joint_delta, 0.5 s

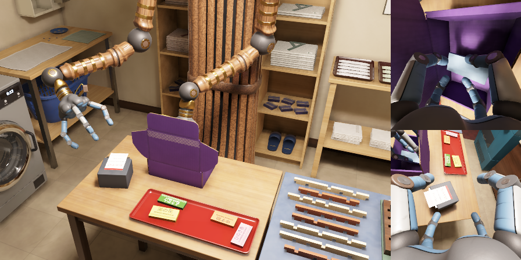R joints 46 9 -17 78 53 -97 17, 591 -310 224, 24 74 -63, 76 -54 -35, 139, tips 0 -79 179, 78 0 179, 0 79 179, -79 0 179. L joints 7 -17 -37 91 -26 -57 84, 438 -7 80, 42 1 -91, -63 -72 -30, 62, tips 0 43 179, 38 0 177, 0 -38 177, -42 -4 177. Torso joints 724. Base. Camera 1562 538 1026, -78 -32 -54, -38 92 0

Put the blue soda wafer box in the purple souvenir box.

R500500500499500500500501t500500500i500500500m500501500r499500500 L508525485418489552550490t500493498i496500499m500503499r507504499 B500500500
